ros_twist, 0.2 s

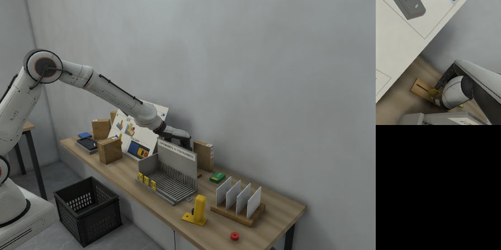R 705 -281 50, -1 -18 -98, 94 -34 6, 4, tips 22 49 176, 22 85 178, 9 62 105, -14 57 94, -30 55 85. Base. Camera -225 -934 643, 79 51 -35, 54 -84 -3

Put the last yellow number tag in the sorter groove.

twist: {linear: {x: 0.000, y: 0.000, z: 0.000}, angular: {x: 0.00, y: 0.00, z: 0.00}}
gripper: {position: 0.000}
thumb: {thumb_x: -0.004, thumb_y: 0.022, thumb_z: 0.000}
index: {index_x: 0.001, index_y: -0.029, index_z: 0.000}
middle: {middle_x: 0.000, middle_y: 0.000, middle_z: 0.000}
ring: {ring_x: 0.000, ring_y: 0.000, ring_z: 0.000}
little: {little_x: 0.000, little_y: 0.000, little_z: 0.000}
cmd_vel: {linear: {x: 0.000, y: 0.000}, angular: {z: 0.00}}
